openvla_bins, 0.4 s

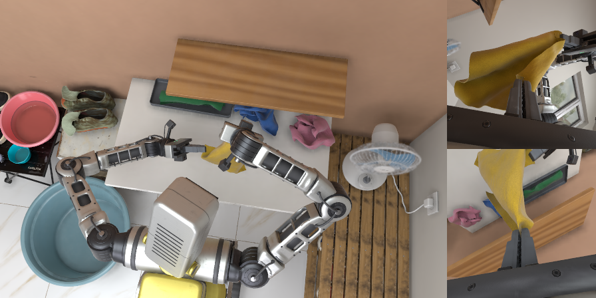R 43 -55 1173, -6 -23 97, -93 -35 -14, 3. L -68 -1 1351, 91 3 -42, -41 23 -88, 2. Base. Camera 2320, -2 -33 -94

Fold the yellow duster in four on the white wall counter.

130 141 143 113 123 174 10 106 129 126 169 104 142 9 128 128 128
